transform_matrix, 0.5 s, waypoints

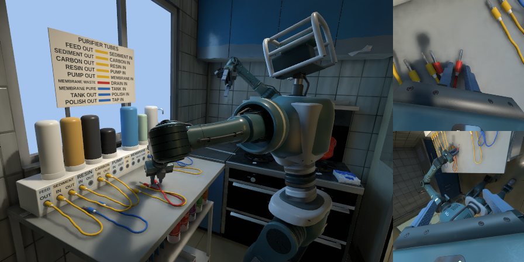R 452 -70 437, -32 65 -69, 35 -60 -72, 110. L 420 381 20, 47 -13 -87, -25 -97 1, 26. Base. Camera -293 778 431, 74 -64 -22, -65 -76 4
right matrix: 0.881 0.349 -0.321 0.452 0.473 -0.597 0.648 -0.070 0.035 -0.722 -0.691 0.437; gripper: 0.110
left matrix: 0.844 -0.252 0.473 0.420 -0.215 -0.968 -0.131 0.381 0.491 0.008 -0.871 0.020; gripper: 0.026
base: 0.000 0.000 0.000

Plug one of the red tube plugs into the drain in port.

right matrix: 0.883 0.345 -0.318 0.450 0.469 -0.604 0.645 -0.069 0.031 -0.718 -0.695 0.437
left matrix: 0.843 -0.252 0.475 0.421 -0.215 -0.968 -0.131 0.379 0.493 0.008 -0.870 0.016; gripper: 0.000
base: 0.000 0.000 -0.001
